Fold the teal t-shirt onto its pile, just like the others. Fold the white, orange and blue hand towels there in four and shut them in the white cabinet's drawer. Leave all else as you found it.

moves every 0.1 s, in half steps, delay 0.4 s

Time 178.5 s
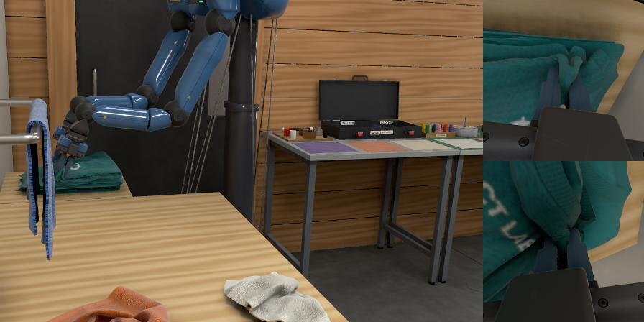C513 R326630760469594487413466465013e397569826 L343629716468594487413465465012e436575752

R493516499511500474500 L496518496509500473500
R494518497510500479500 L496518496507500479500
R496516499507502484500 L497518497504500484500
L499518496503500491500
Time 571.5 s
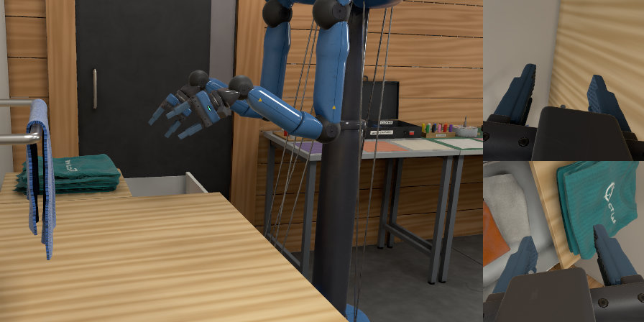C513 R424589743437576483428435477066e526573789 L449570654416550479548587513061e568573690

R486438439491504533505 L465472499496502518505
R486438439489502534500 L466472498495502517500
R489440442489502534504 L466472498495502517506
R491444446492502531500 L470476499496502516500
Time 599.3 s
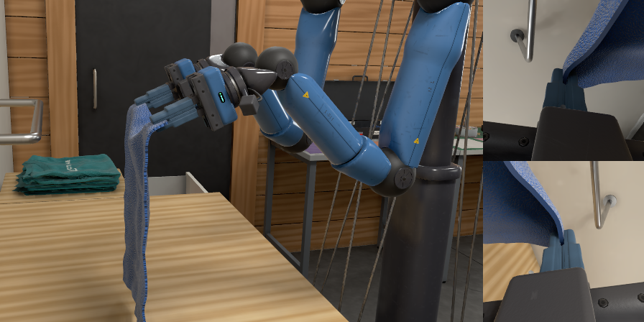C513 R448538526413541471461409488003e535562597 L465538475414541470539591513003e575563514

hold
hold
hold
hold
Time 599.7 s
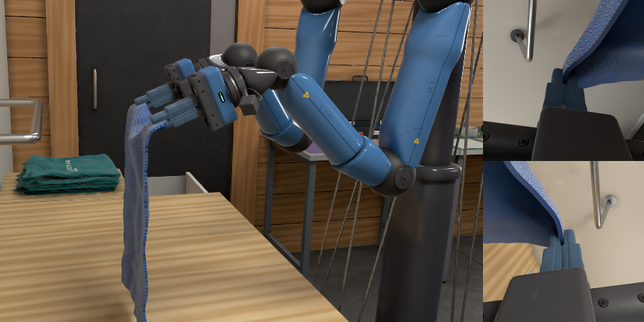C513 R448538526413541471461409488003e535562597 L465538476414541470539591513003e575563514

hold
hold
hold
hold
B499500498
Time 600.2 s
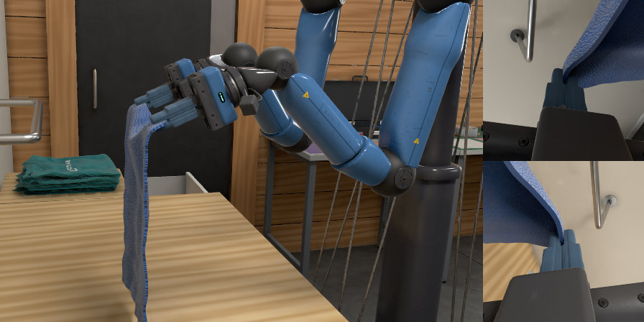C513 R448538526413541471461409488003e535562597 L465538475414541470539591513003e575563514

B493498487
B483495470
R503496506500500500500 B473493453
B467492443
B465492440
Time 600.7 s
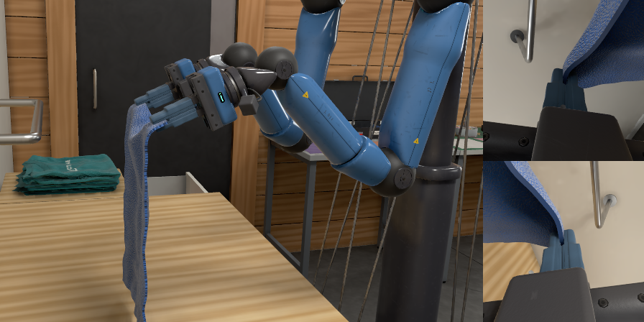C513 R448538527413541472461409488003e535562597 L464538476414541470539591513003e575563514

B468492444
L501500496 B474494454
B483497470
B494499487
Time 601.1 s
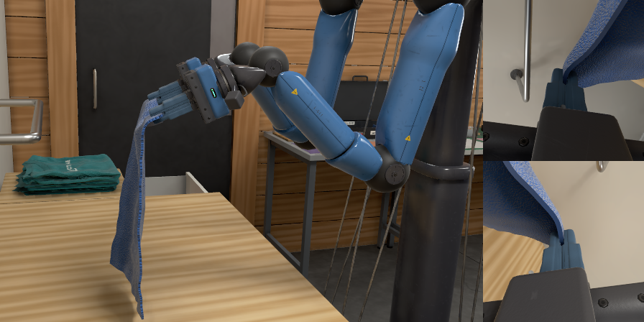C513 R451539556410541485459409494003e546562610 L460539504410541484540591507003e575563523

B501500493
B502500487
B500499476
B499498465
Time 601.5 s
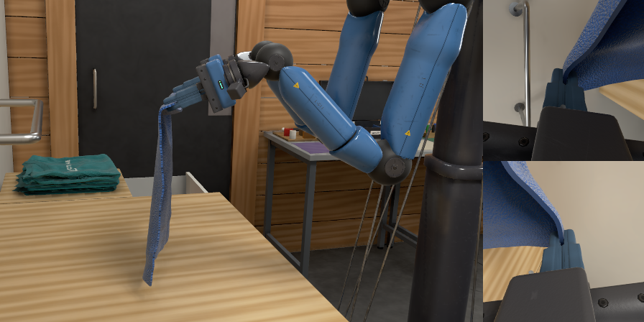C513 R460538580409541496459409499003e562562624 L462538527409541494540591502003e578563533

B499498456
B499498448
B499498441
B499498435
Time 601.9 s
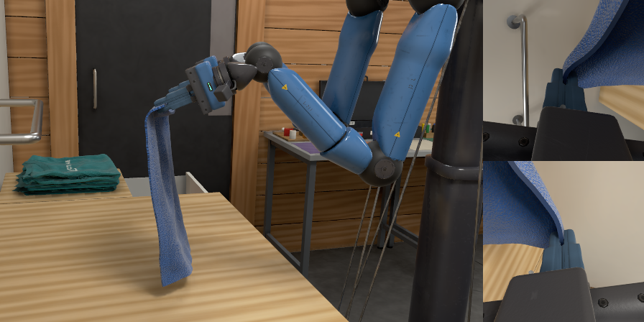C513 R457539590409541503459409501003e563562627 L456539536409541501541591500003e573563535

B500498430
B500498425
B499498423
B499497422
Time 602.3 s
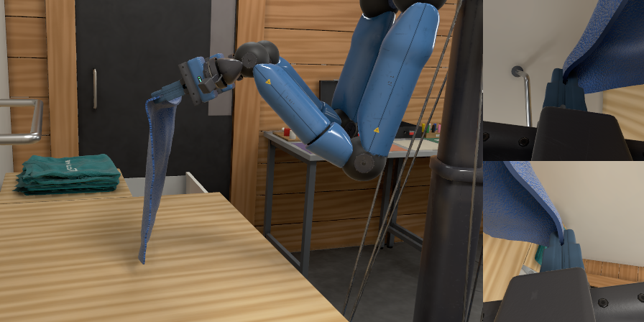C513 R461538614410541516460409508003e569562633 L451538562410541515540591493003e567563541

B499497423
B499497424
B499498427
B500498432
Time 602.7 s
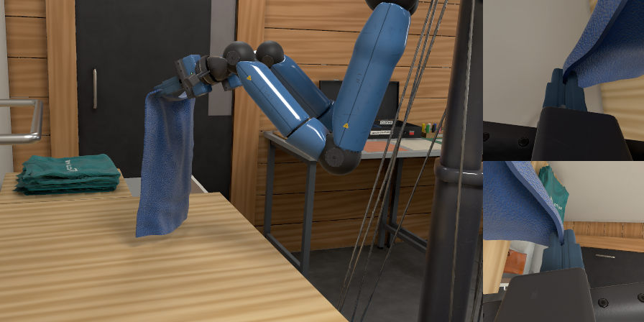C513 R472538654418541539463409518003e583562644 L449538606417541538537591483003e555563556

B500498438
B500498444
B499499452
B499499461
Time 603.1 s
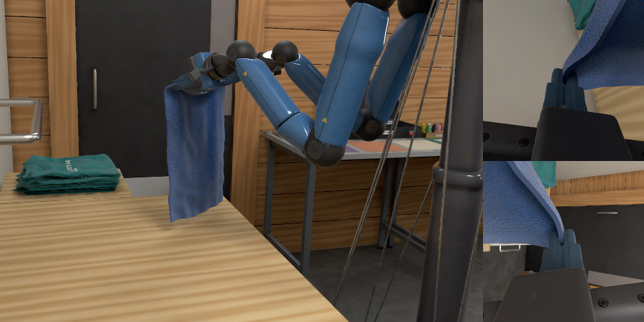C513 R490538684429541557468409526003e596562649 L457538642428541556532591475003e549563571

B500499470
B500499479
B500500490
hold
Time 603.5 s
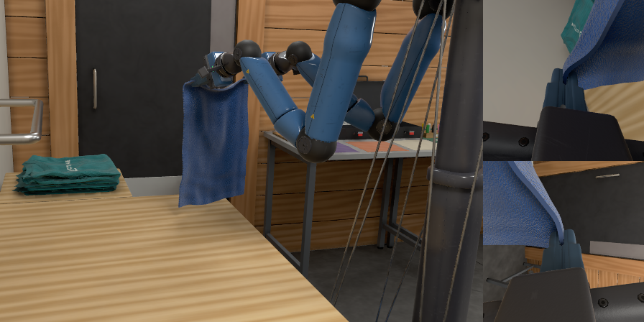C513 R506538702438541567472409530003e606562651 L467538666437541566528591470003e547563581

hold
hold
hold
hold
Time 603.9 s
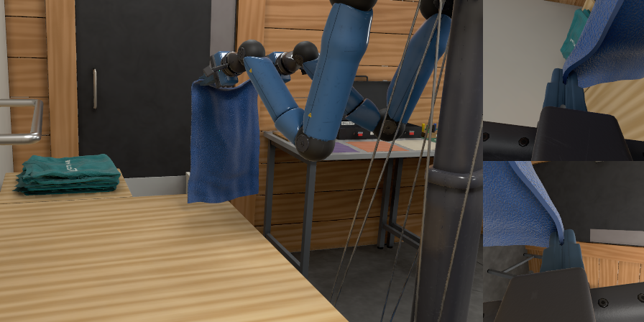C513 R510538706441541569474409531003e608562652 L470538671440541568527591469003e546563583

hold
hold
hold
hold
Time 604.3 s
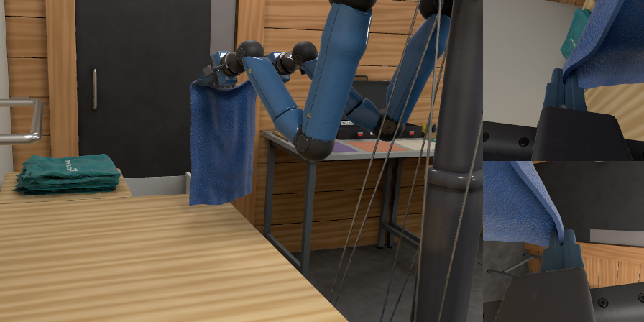C513 R510538705441541569474409531003e608562652 L469538671440541568527591469003e546563583

hold
hold
hold
hold
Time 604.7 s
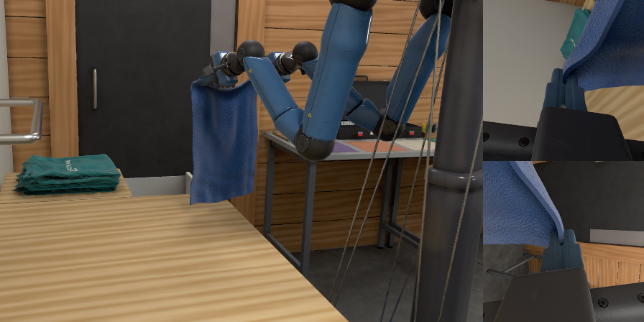C513 R510538706441541569474409531003e608562652 L470538671440541568527591469003e546563583

hold
hold
hold
hold
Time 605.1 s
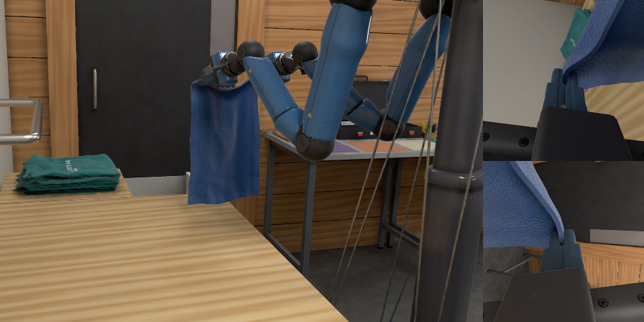C513 R510538706441541569474409531003e608562652 L470538671440541568527591469003e546563583

hold
hold
hold
hold
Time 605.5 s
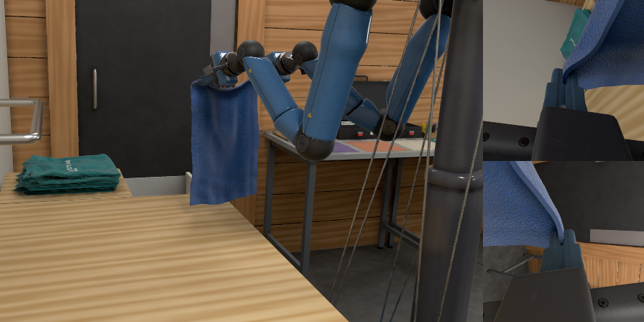C513 R510538706441541569474409531003e608562652 L470538671440541568527591469003e546563583

hold
hold
hold
hold
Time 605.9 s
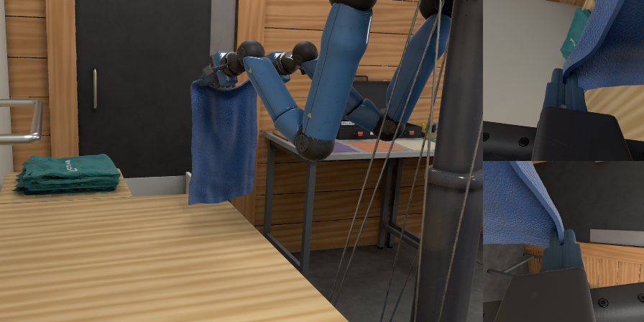C513 R510538706441541569474409531003e608562652 L470538671440541568527591469003e546563583

hold
hold
hold
hold
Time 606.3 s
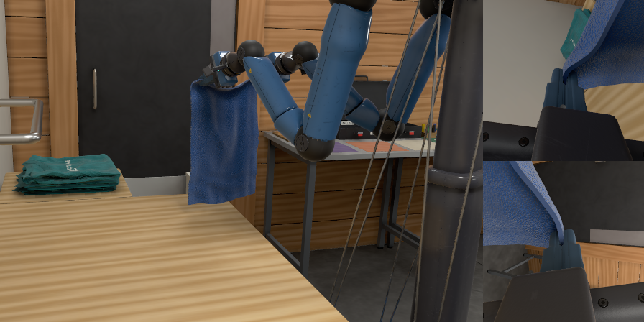C513 R510538706441541569474409531003e608562652 L470538671440541568527591469003e546563583

hold
hold
hold
hold
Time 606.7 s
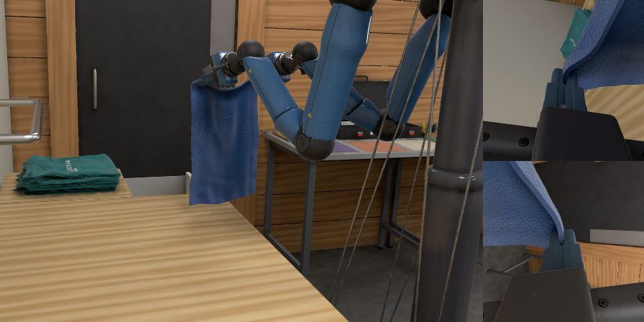C513 R510538706441541569474409531003e608562652 L470538671440541568527591469003e546563583

hold
hold
hold
hold
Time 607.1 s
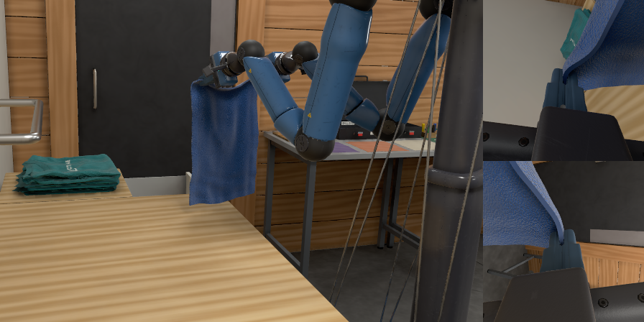C513 R510538706441541569474409531003e608562652 L470538671440541568527591469003e546563583

hold
hold
hold
hold
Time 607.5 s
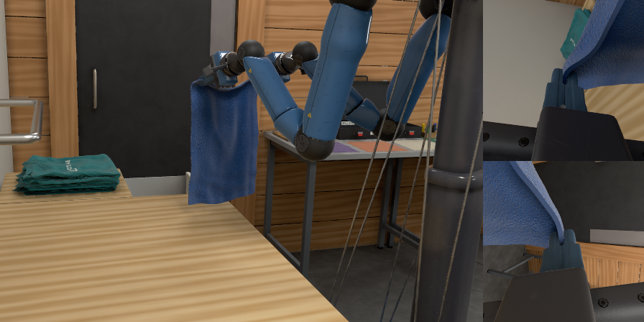C513 R510538706441541569474409531003e608562652 L470538671440541568527591469003e546563583

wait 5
R500498492499502499500 L497498494499502499500
R498498482497506500500 L493498490497506500500
R497498472496508499500 L487498485496510499500
R497498466496510496500 L484498479496510496500
R497498460494512497500 L483498478496512496500
R495498459494512497500 L480498478494512497500
R497496460494512497500 L481496476494512497500
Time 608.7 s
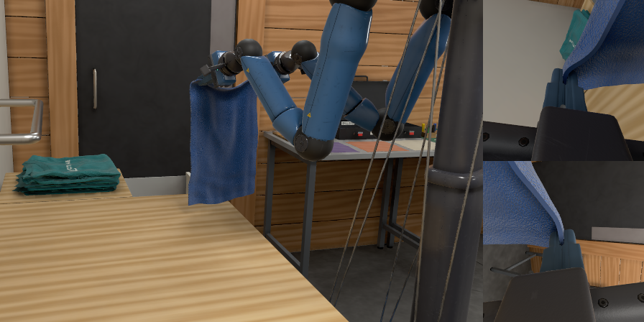C513 R510538702444543571474410534003e606561651 L468538669443543570526590466003e545563583

R497498460493512496500 L483498478493514496500
R497498460493512496500 L483498478493514496500
R498498459494512497500 L481498476494512497500
R496498458494512497500 L481498476494512497500
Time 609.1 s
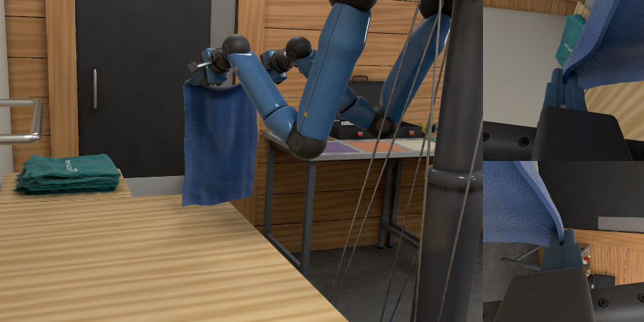C513 R509538693451547574475412540003e601559648 L464538664451547573526588461003e540562583

R495498459493512496500 L481496476494512497500
R497496460493512496500 L481498476493512496500
R497496460494512497500 L483498478493512496500
R497498460494512497500 L483498478494512497500
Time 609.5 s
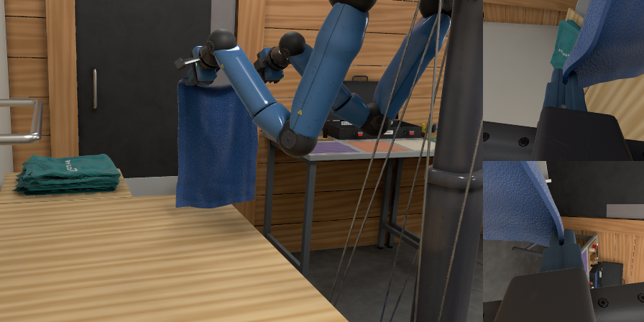C513 R508537684460551576477414546003e595557644 L460537659459551576523586454003e534561584

R498498462494512497500 L484498479494512497500
R498498470494508497500 L487498482494510497500
R498498479497506497500 L490498487496506499500
R500500489499504499500
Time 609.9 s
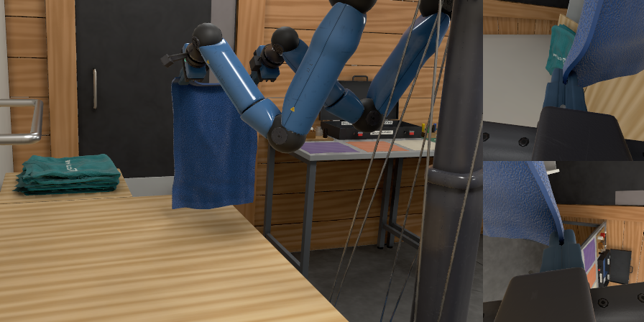C513 R507537675468556577479417552003e588553639 L456537654468556577521583448003e527558584

hold
L501498499500500500500
L501498499
hold
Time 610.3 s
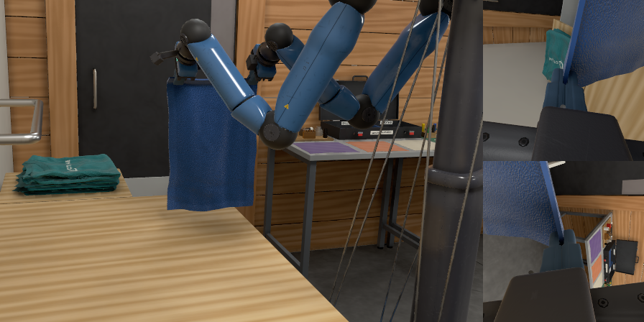C513 R507537670473558577481418555003e585551637 L453537651473558577519581445003e523557583

hold
R500502500 L500502500
R500512500e500514500 L500514500e500514500
R503528500e500530500 L500528500e500530500
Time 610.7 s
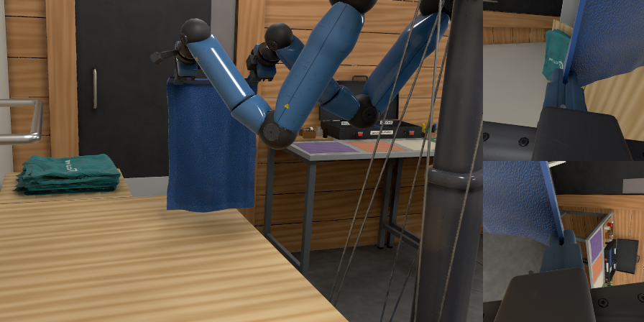C513 R507537670473558577481419555003e585551637 L454537651473558577519581445003e523557583

R503534500e500538500 L500534500e499538501
R500528500e497532500 L500528500e499532501
R500514500e497516500 L500514500e499518501
hold
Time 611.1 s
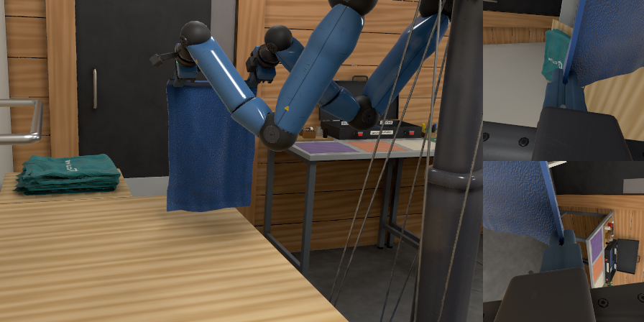C513 R507540670473558577481419555003e585554637 L453540651473558577520581445003e523560583

hold
hold
hold
hold
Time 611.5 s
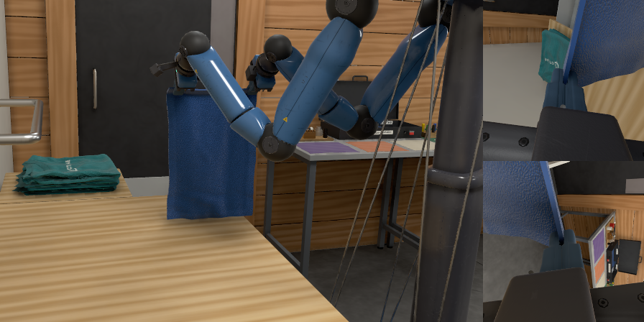C513 R507544670473558577481419555003e585559637 L453544651473558577520581445003e523564584

hold
hold
hold
hold
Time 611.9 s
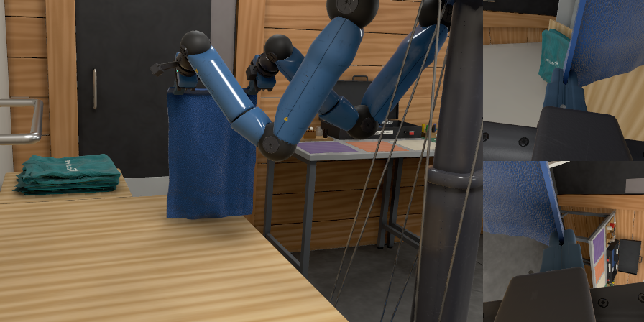C513 R507544670473558577481419555003e585559637 L454544651473558577519581445003e523564583

L500500500
hold
R500500500
hold
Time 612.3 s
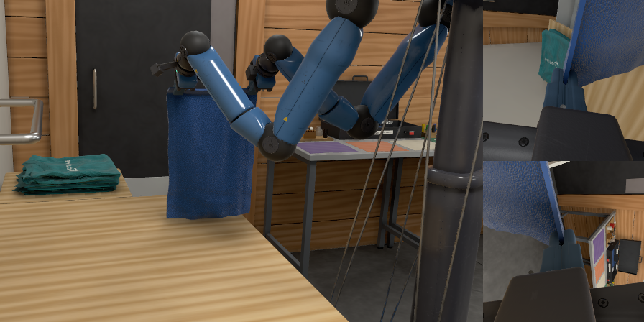C513 R507544670473558577481419555003e585559637 L453544651473558577520581445003e523564583

hold
hold
hold
hold
